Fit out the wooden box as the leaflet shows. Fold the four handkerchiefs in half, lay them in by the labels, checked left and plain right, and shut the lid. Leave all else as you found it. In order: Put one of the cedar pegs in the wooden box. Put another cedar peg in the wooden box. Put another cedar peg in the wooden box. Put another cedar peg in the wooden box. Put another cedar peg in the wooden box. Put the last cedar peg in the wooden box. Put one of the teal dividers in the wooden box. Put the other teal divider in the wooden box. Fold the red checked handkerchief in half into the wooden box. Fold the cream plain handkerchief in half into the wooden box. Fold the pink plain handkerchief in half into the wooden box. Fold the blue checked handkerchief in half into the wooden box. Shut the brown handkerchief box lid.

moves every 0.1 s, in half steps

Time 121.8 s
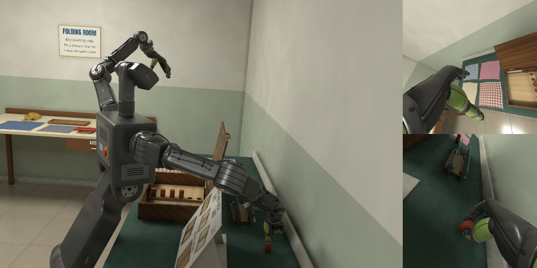C513 R578684575500600500529500596019t515529624i523562625m507564625r490540563l479539557e527595509 L443537739500600501412501452096t515512623i521394624m504394625r487393622l472396602e374539699

Rt501516495i499491497m499491496r500500497l501501498
Ri499492497l500500498
Rt501517495i499491497r500500497l500500498
R499494499l500500498
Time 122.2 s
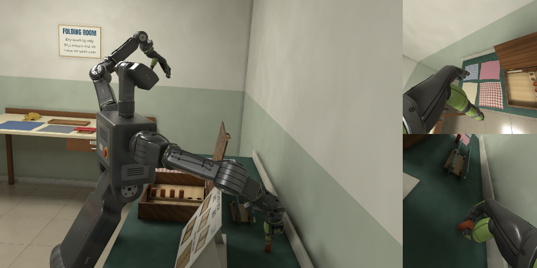C513 R578684575500600500529500596018t515529624i524561625m506563625r490540560l479540554e527595509 L443537739500600501412501452096t515512623i521394624m504394625r487393622l472396602e374539699

R499472499e498478496
R499444499i498492498r500501498l500501498
R497416500
R494402500
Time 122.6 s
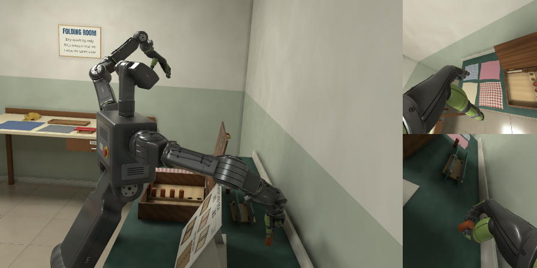C513 R578674575500600500529500596018t515529624i524561625m506563625r490541558l479541552e526589506 L443537739500600501412501452096t515512623i521394624m504394625r487393622l472396602e374539699

R494394500t502518495m500490497r499501499l500501499
R492394500500502500500
R487394502500504500500t502520493i498490496m500489495
R483396503t502516495i498492497m500491496r500501499
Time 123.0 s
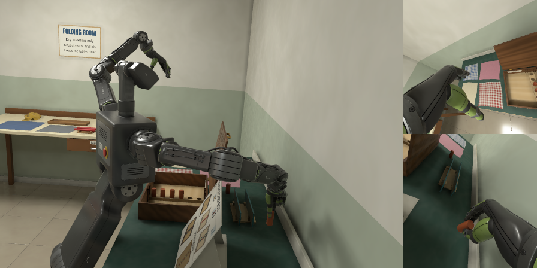C513 R577651576500600500531500595018t515529624i524561625m506563625r490542557l478542551e521581500 L443537739500600501412501452096t515512623i521394624m504394625r487393622l472396602e374539699

R482396505499504501500
R479396505499504501500t502519494i499491497m500490496r500501499
R479398505500504500500t501517495i499492497m500491496
R475400506500506500500
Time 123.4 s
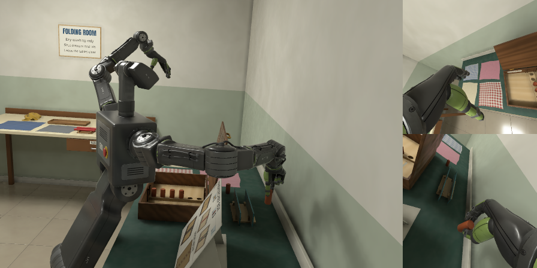C513 R573629577500600500533500594018t515529624i524560625m506563625r490542556l478542551e518577496 L443537739500600501412501452096t515512623i521394624m504394625r487393622l472396602e374539699

R462412508501506501500r500501500e487476493
R447426513501506501500t501518494
R428442517500508500500t501517495
R416454522500510500500t502520494i498491497m500490496
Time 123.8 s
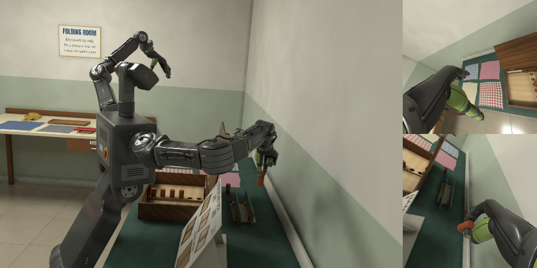C513 R562613580500600500539500592018t515529624i524560625m506563625r490543556l478542551e514574494 L443537739500600501412501452096t515512623i521394624m504394625r487393622l472396602e374539699

R407464522499510501500t502522493i498490497m500489495
R403468524499510501500t502524492i498489496m500488495
R404472528501510501500
R407476533501512501500
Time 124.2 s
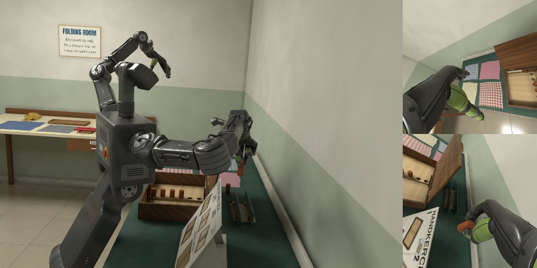C513 R542606585501600500546500589017t515529624i524560625m506563625r490543556l478542551e512572492 L443537739500600501412501452096t515512623i521394624m504394625r487393622l472396602e374539699

R412488543501514501500
R419500553500518500500e518444536
R425510564499520501500
R430518571500522503500
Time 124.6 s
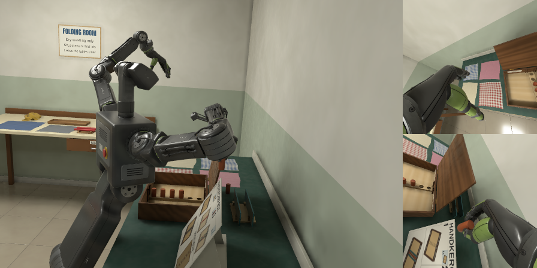C513 R525605596501600499556500583017t515529624i524560625m506563625r490543556l478542551e516561500 L443536738500600501412501452096t515512623i521394624m504394625r487393622l472396602e374539699

R430524574501522501500
R431522575501522501500e524416620
R434524575501522501500e516420637
R438528574501522501500e508436648
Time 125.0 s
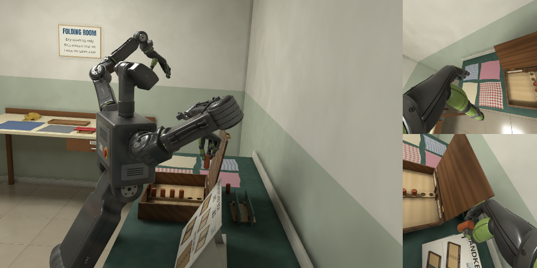C513 R510611613501600499569500573017t515529624i524560625m506563625r490543556l478542551e521544525 L443537739500600501412501452096t515512623i521394624m504394625r487393622l472396602e374539699

R447534576501522501500e502456651
R458540579501520501500e497476651
R469546581501520501500e492494644
R477550583503518500500t502521493i498491497m500489495e488510638
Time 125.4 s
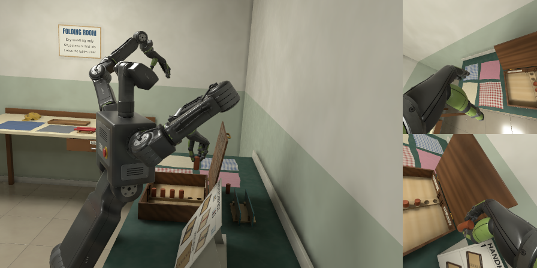C513 R501620631500600499579501561017t515529624i524560625m506563625r490543556l478542551e521538558 L443537739500600501412501452096t515512623i521394624m504394625r487393622l472396602e374539699

R478552581503518500500t501516495i498493497m500491496e482522629
R478552581503518500500t502519494i498491497m500490496e476530621
R477552583500516500500t502522493i498490497m499488495e474542614
R477552583500516500500t502524491i498489496m499487494e487572604
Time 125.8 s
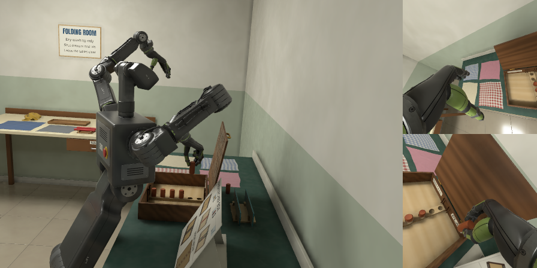C513 R496632649500600499586500550018t515529624i523560625m506563625r490543556l478542551e516544584 L443537739500600501412501452096t515512623i521394624m504394625r487393622l472396602e374539699

R481552581501516499500e501602592
R485556577503516500500t502524492e503618578
R495562572503512500500e499620562
R503570566501506499500e496624548
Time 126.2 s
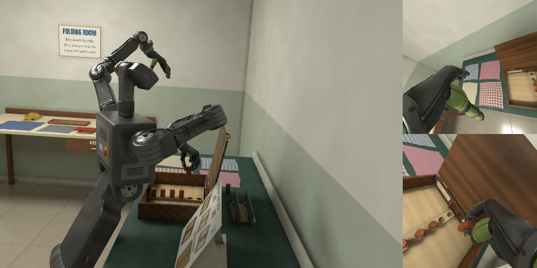C513 R493644667500600500591500540017t515529624i523560625m506563625r490543556l478542551e516568601 L443537739500600501412501452096t515512623i521394624m504394625r487393622l472396602e374539699

R510574562501502499500e491628538
R516574556e488620524
R515560542e483592517
R513544527e487564507
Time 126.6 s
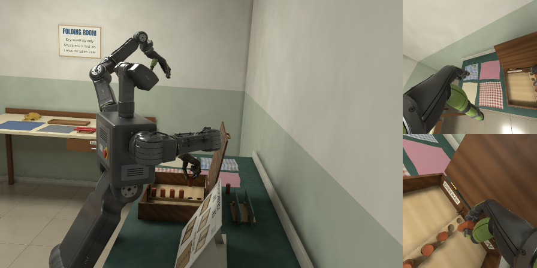C513 R495660679500600499592500539017t515529624i523560625m506563625r490543556l478542551e514592607 L443537739500600501412500452096t515512623i521394624m504394625r487393622l472396602e374539698

R507518513503500500500e493534502
Rt501520493i498490496m500489495
R500498497500500500500t501518494i499492497m500490495
Rt501516495m500491496
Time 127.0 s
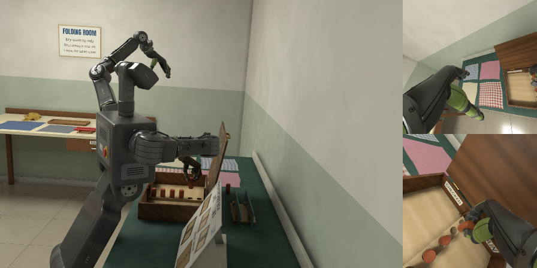C513 R496663681500600500592500539018t515529624i523560625m506563625r490543556l478542551e513597607 L443537739500600501412501452096t515512623i521394624m504394625r487393622l472396602e374538699

R500496497
hold
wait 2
R501498496
hold
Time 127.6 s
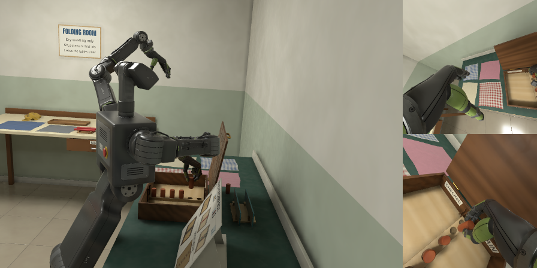C513 R496663681500600500592500539018t515529624i524560625m506563625r490543556l478542551e513597607 L443537739500600501412501452096t515512623i521394624m504394625r487393622l472396602e374538699

hold
hold
R500508497
R500518497e496528499
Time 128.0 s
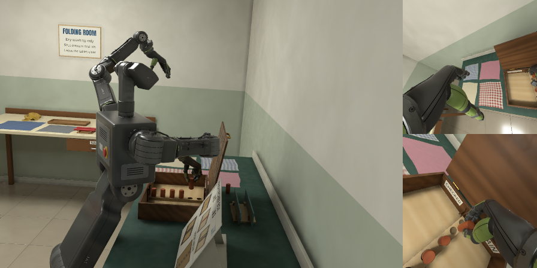C513 R496664681500600500592500539018t515529624i524560625m506563625r490543556l478542551e513597607 L443537739500600501412501452096t515512623i521394624m504394625r487393622l472396602e374538699

R499528499e493540499
R501536499500500503500e490550499
R501540499e490554493
R500538497e488552492
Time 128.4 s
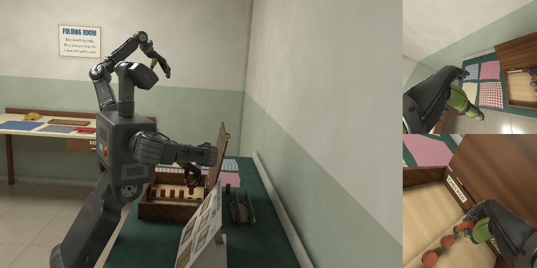C513 R497672682498600499592502539018t515529624i524560625m506563625r490543556l478542551e512607606 L443537739500600501412501452096t515512623i521394624m504394625r487393622l472396602e374538699

R500530497500500500500e487540496
R500520497e490526499
R500508497e493514502
hold
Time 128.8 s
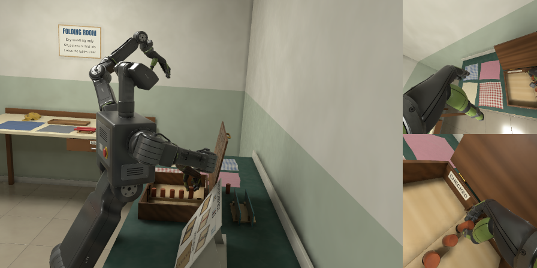C513 R496676681498600499592502539018t515529624i524560625m506563625r490543556l478542551e511613604 L443537739500600501412501452096t515512623i521394624m504394625r487393622l472396602e374539699

hold
hold
R499502499
R499506499e493516499
R498508496e491522497
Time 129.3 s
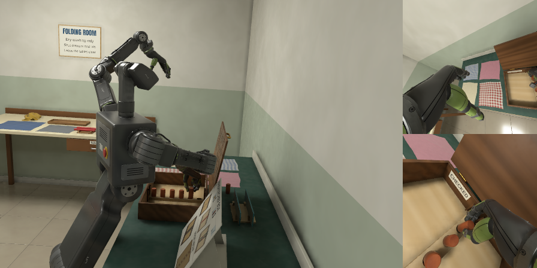C513 R496678682498600499592502539018t515529624i524560625m506563625r490543556l478542551e510615604 L443537739500600501412501452096t515512623i521394624m504394625r487393622l472396602e374539699

R500508494e491520497
R500508497e491518497
R501508499e490520499
R501508499e490518499
